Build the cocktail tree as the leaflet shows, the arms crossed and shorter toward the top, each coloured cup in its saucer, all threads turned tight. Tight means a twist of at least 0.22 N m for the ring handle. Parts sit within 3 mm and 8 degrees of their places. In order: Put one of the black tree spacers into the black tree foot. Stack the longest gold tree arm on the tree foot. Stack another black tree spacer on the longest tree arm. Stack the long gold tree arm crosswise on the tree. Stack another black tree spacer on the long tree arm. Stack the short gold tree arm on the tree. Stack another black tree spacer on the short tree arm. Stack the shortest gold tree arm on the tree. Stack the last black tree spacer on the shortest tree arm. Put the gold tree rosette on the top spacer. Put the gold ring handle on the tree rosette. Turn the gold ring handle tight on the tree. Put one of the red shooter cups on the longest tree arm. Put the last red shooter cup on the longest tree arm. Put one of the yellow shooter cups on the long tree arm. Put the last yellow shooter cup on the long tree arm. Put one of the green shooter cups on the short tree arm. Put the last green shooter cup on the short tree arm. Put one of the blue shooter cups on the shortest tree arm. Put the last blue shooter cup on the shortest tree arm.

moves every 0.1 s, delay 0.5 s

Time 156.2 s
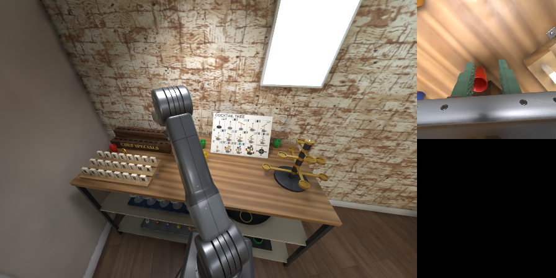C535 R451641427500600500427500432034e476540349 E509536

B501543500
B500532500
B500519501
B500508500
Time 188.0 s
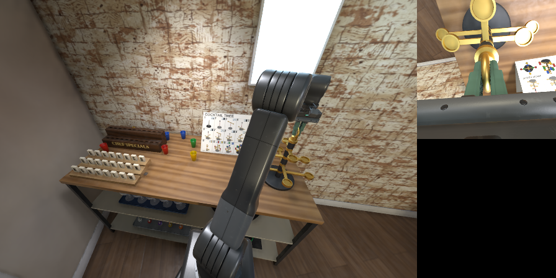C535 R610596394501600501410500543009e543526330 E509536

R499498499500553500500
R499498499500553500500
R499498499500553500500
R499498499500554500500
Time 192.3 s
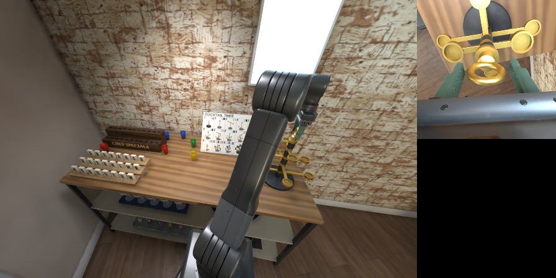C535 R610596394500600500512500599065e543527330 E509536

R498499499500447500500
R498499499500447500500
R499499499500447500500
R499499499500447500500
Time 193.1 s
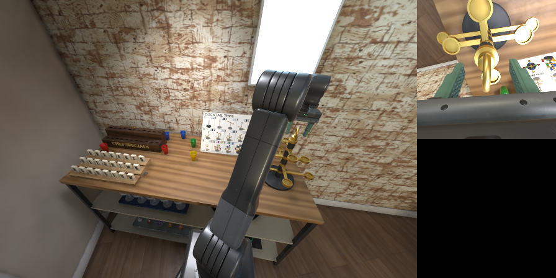C535 R610596394500600500400500502065e543527330 E509536

R499499499500447500500
R498498499500447500500
R499499499500447500500
R499499499501447500500
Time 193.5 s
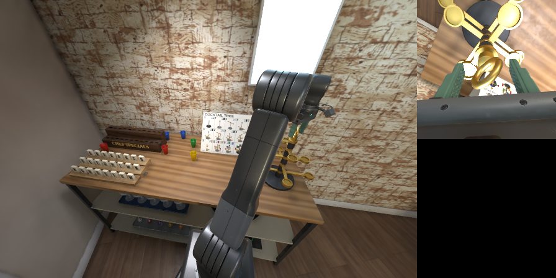C535 R610596394500600501422500437065e543527330 E509536

R499499499501447500460
R499499498500447500460
R498499498500450500460
R498499499500469500500
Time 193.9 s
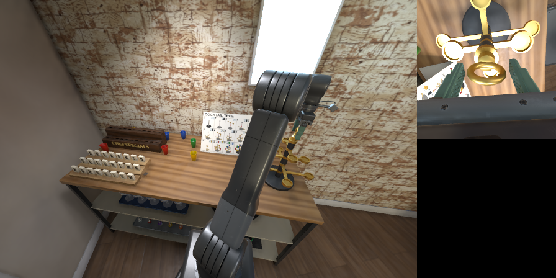C535 R610596394500600500489500401065e543527330 E509536

R499499499500489500500
R499499499500498500460
R499499499501503500475
R499498499501522500500
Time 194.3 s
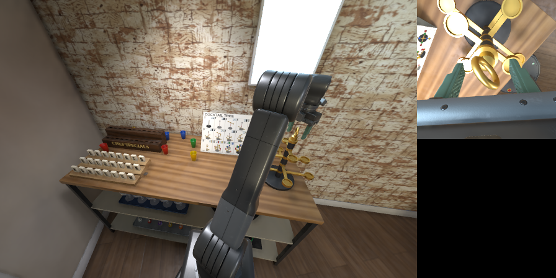C535 R610596393499600500566500425053e544527330 E509536

R499498499500542500500
R499499499499551500500
R499500499500553499500
R499500499500554499500
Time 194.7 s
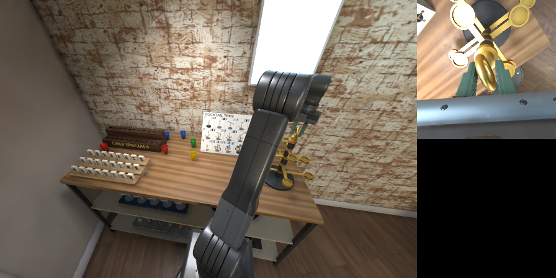C535 R610596394499600500565501424025e544527330 E509536

R499499499500554500500
R499499499500553500500
R499499499500553500500
R499499499500553500500
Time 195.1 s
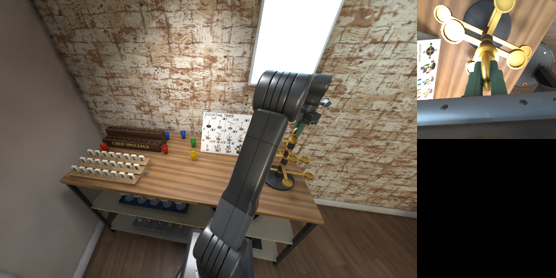C535 R610596394500600501496501400009e543527330 E509536

R499499499500553500500
R499499499500553500500
R499499499500553500500
R499499499500553500500
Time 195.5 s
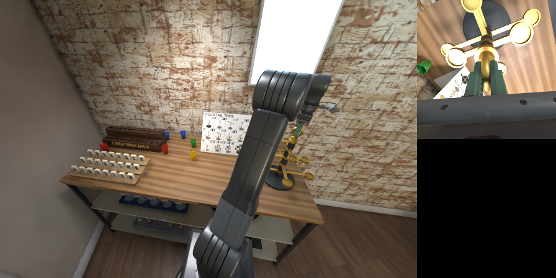C535 R610596394500600501426501433009e543527330 E509536

R499499499500554500500
R499499499500554500500
R499499499500553500500
R499499499500553500500
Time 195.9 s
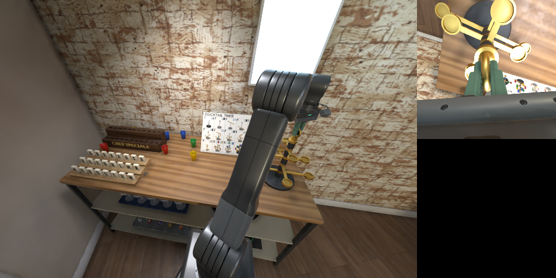C535 R610596394501600501400501495009e543527330 E509536

R499499499500553500500
R499499499500553500500
R499499499500553500500
R499499499500554500500
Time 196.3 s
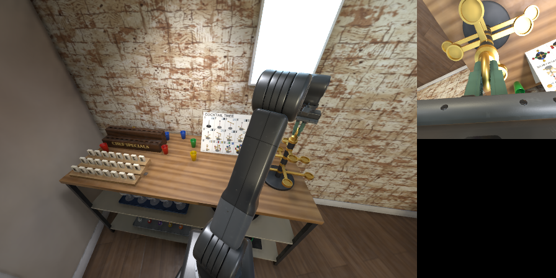C535 R610596394501600500426501567009e543527330 E509536

R499499499500554500500
R499499499500553500500
R499499499500553500500
R499499499500553500500
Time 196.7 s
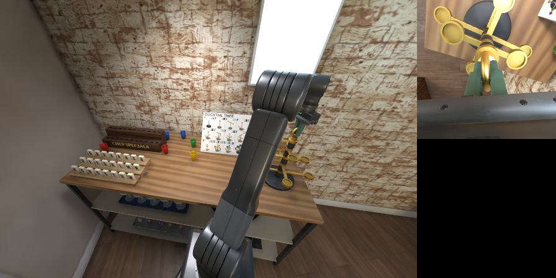C535 R610596394501600500505500600009e543527330 E509536

R499499499500553500500
R499499499500553500500
R499499499500554500500
R499499499500554500500
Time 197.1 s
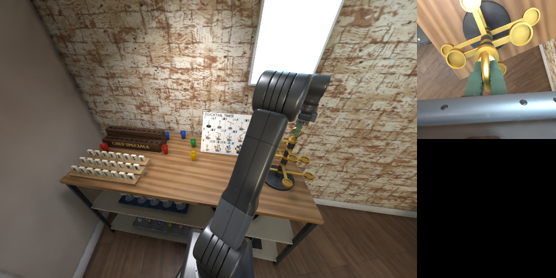C535 R610596394500600499575500566009e543527330 E509536

R499499499500550500500
R499499499500531500500
R499498499500511500500
R499498499500502500500
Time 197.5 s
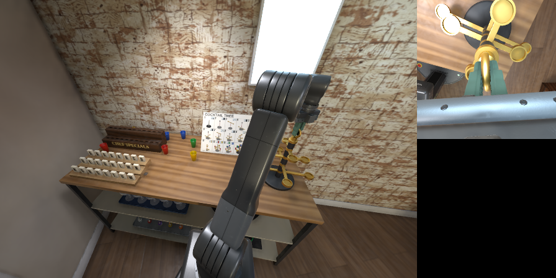C535 R610596394500600500600500503009e544527330 E509536

hold
R499498499500500500540
R499498499500500500540
R499498499500500500540
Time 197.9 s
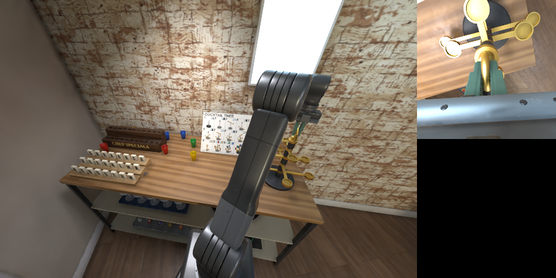C535 R610596394499600500591501457009e544527330 E509536

R499498499500500500540
R499498499500500500540
R499500499500500500535
hold
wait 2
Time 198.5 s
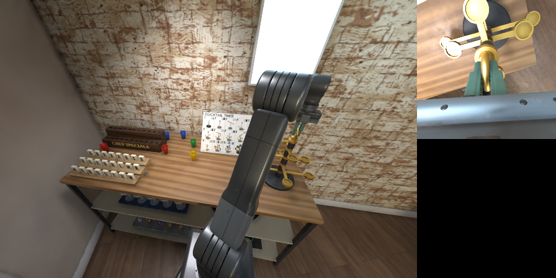C535 R610596394499600500590501457030e543527330 E509536

hold
hold
hold
R498498498500497500500
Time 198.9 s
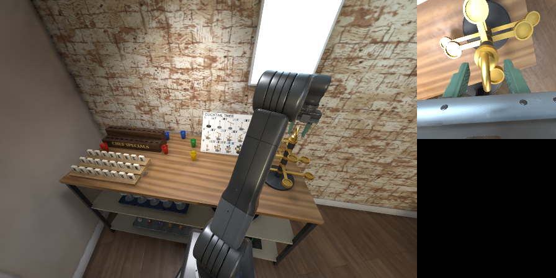C535 R610596394499600500590501457061e544527330 E509536

R498498498500478500500
R499499499500458500500
R499500500500449500500
R499499499500448500500
R499499499500447500500
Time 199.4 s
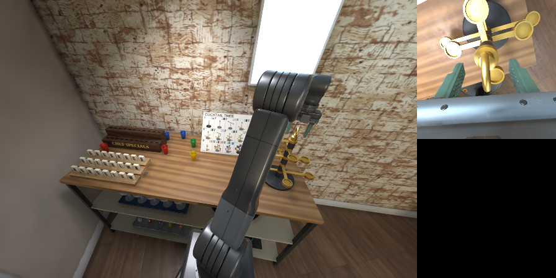C535 R610596394499600500591501459065e544527330 E509536

R499499499500447500500
R499499499500447500500
R498499499501447500500
R498499499501447500500
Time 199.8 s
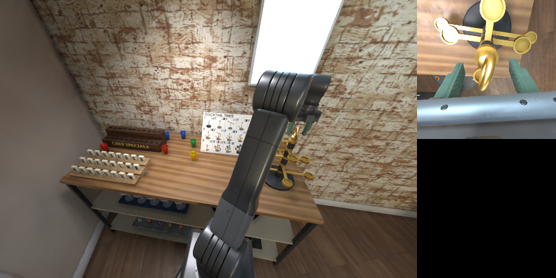C535 R610596394499600499599501516065e544527330 E509536

R499499499500447500500
R499499499500447500500
R499499499500447500500
R499499499500447500500
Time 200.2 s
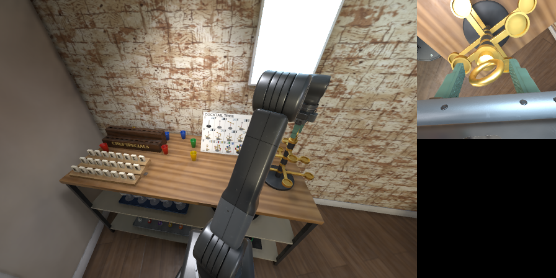C535 R610596394500600499550500587065e543527330 E509536

R499499499500448500460
R499499499500448500460
R499499499500451500460
R499499499500468500460
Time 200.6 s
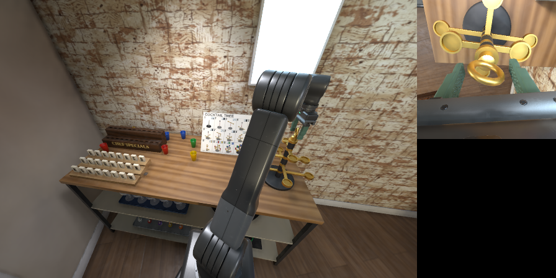C535 R610596394500600500484500599065e543527330 E509536

R498499499500488500469
hold
R499499499500503500500
R499499499500514500500
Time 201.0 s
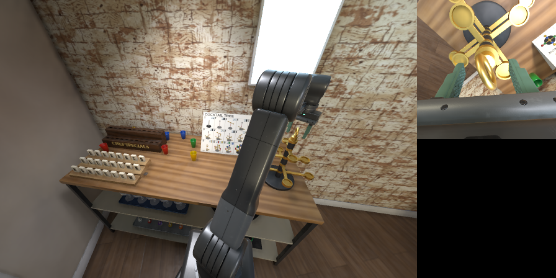C535 R610596394500600500415500552031e543527330 E509536

R499499499500526499500
R499499499500531499500
R499499499500532500500
R499499499500533500500
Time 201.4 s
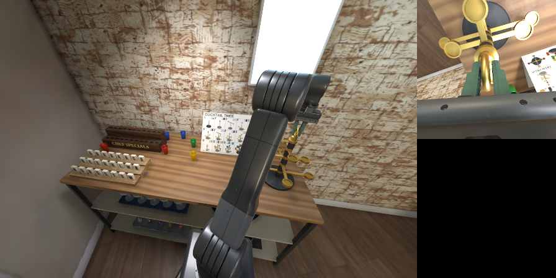C535 R610596394500600500410500544009e543527330 E509536

R499499499500533500500
R499499499500533500500
R499499499500530500500
R499498499500519500500
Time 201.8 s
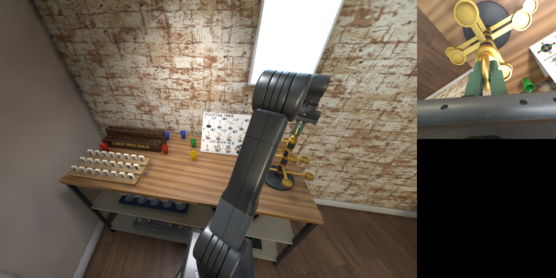C535 R610596394501600500436501576009e543527330 E509536

R499498499500508500500
hold
hold
R499498499500509500500
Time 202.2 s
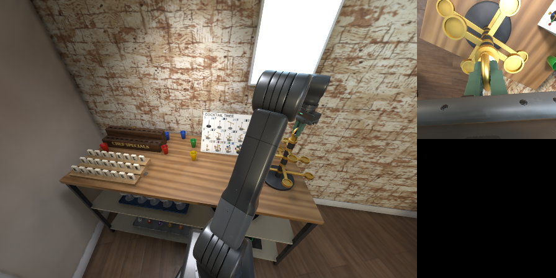C535 R610596394500600499472501596009e543527330 E509536

R499498499500516500500
R499498499500519500500
R499498499500518500500
R499498499500512500500
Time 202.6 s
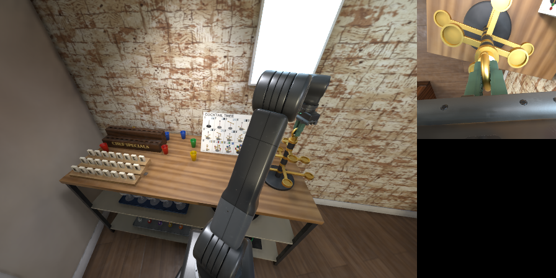C535 R610596394500600499483501599009e543527330 E509536

hold
hold
R499498499500502500524
hold
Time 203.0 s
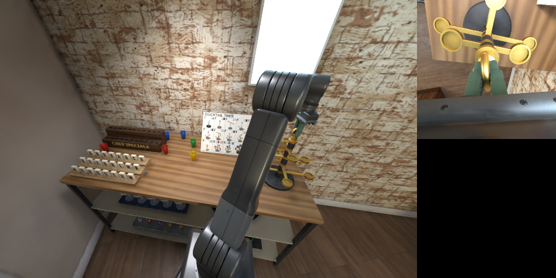C535 R610596394500600499506501600009e543527330 E509536

hold
hold
hold
R498500499
hold
